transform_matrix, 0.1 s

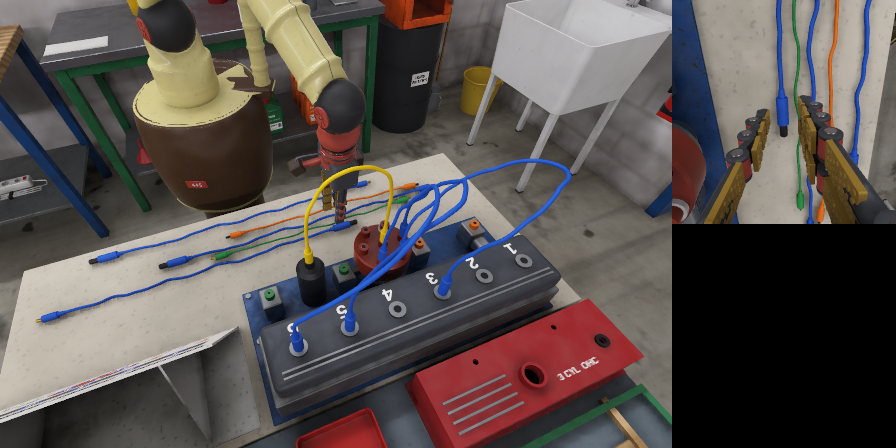R 412 418 82, -13 -5 -99, -92 -38 14, 30. Base. Camera 949 444 659, -65 -3 -76, -2 100 -2
matrix: 0.380 -0.916 -0.129 0.412 -0.925 -0.377 -0.047 0.418 -0.006 0.137 -0.991 0.082; gripper: 0.030
base: 0.000 0.000 0.000

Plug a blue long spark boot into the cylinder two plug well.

matrix: 0.380 -0.916 -0.128 0.411 -0.925 -0.377 -0.046 0.418 -0.006 0.136 -0.991 0.065; gripper: 0.022
